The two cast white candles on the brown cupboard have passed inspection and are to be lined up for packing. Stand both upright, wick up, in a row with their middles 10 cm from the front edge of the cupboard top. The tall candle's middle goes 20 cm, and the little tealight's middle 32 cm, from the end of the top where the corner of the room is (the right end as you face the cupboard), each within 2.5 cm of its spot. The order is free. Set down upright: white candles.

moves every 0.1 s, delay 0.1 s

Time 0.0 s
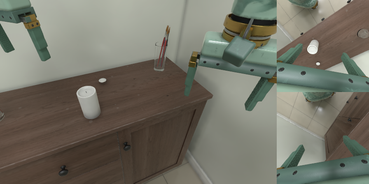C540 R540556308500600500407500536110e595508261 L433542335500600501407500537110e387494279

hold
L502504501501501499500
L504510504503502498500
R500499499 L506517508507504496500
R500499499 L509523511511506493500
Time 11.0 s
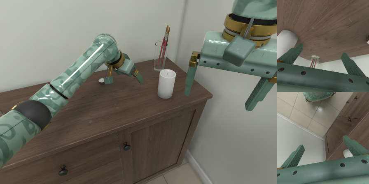C540 R540556308500600500407500536110e595508261 L488597392532584544417503555094e429578315

L449514518492491506500
L450513518492491506500
L452512517492491506500
L458511515494493505500
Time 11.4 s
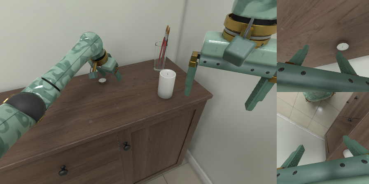C540 R540556308500600500407500536110e595508261 L469603400520591537411502545078e426573317

L468508511496495503500
L479505508498497502500
L490502504
hold
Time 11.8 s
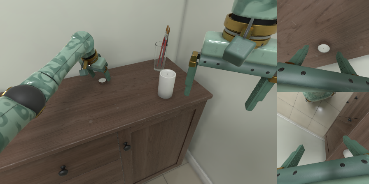C540 R540556308500600500407500536110e595508261 L454607406513594531407501537078e427568319

hold
hold
L500504501
L501509503
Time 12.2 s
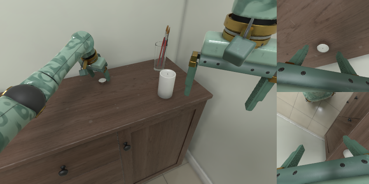C540 R540556308500600500407500536110e595508261 L454607406513594532407500537078e427568319

L502512504
L502512504
L501510503
L500506502500500500460
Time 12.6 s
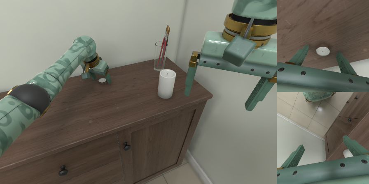C540 R540556308500600500407500536110e595508261 L455612407513594531407500537078e430568320

L500503501500500500460
L501501500501500500474
hold
hold
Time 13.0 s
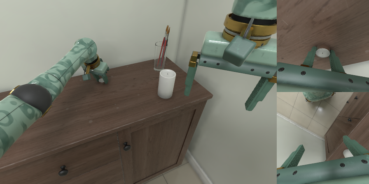C540 R540556308500600500407500536110e595508261 L455614408513594532407500537037e431568320

hold
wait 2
L499490499
L500480500
L500474500
